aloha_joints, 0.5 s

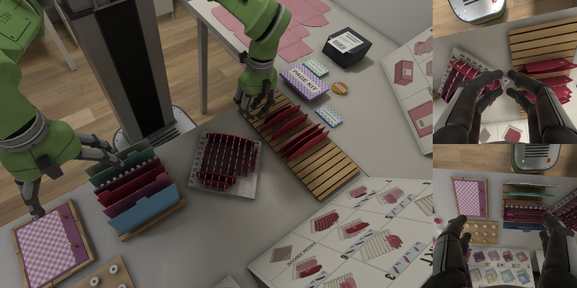R joints 19 -26 86 48 127 138 19, 453 -323 230, 0 0 -100, 0 100 0, 126, tips 18 -74 147, 18 74 147, -18 74 147, -18 -74 147. L joints -11 -23 61 59 36 -111 -59, 470 118 107, 9 -2 -100, 28 96 1, 6, tips 19 11 147, 18 -11 146, -18 -11 147, -18 10 147. Torso joints 838. Base. Camera 737 -251 654, -38 35 -86, 62 78 4
[-0.199, -0.409, 1.063, 1.032, 0.629, -1.934, -1.034, 0.05, 0.019, 0.011, 0.147, 0.018, -0.011, 0.146, -0.018, -0.011, 0.147, -0.018, 0.010, 0.147, 0.326, -0.452, 1.505, 0.833, 2.220, 2.417, 0.324, 1.00, 0.018, -0.074, 0.147, 0.018, 0.074, 0.147, -0.018, 0.074, 0.147, -0.018, -0.074, 0.147, 0.838, 0.000, 0.000, 0.000]

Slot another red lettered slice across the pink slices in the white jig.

[-0.024, -0.364, 0.967, 1.104, 0.714, -1.976, -1.961, 0.05, 0.019, 0.011, 0.146, 0.018, -0.011, 0.146, -0.018, -0.011, 0.147, -0.018, 0.011, 0.147, 0.325, -0.451, 1.505, 0.833, 2.220, 2.416, 0.324, 1.00, 0.018, -0.074, 0.147, 0.018, 0.074, 0.147, -0.018, 0.074, 0.147, -0.018, -0.074, 0.147, 0.838, 0.000, 0.000, 0.000]
